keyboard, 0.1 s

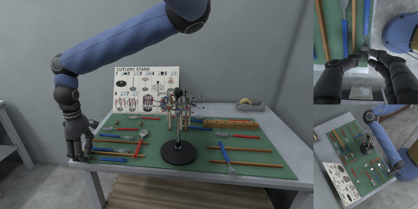R -315 464 504, 1 100 -1, -13 0 -99, 13, tips 0 -18 177, 15 17 178, -15 17 178. Base. Camera 504, -2 44 90, 100 5 0

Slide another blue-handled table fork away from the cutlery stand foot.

> f2
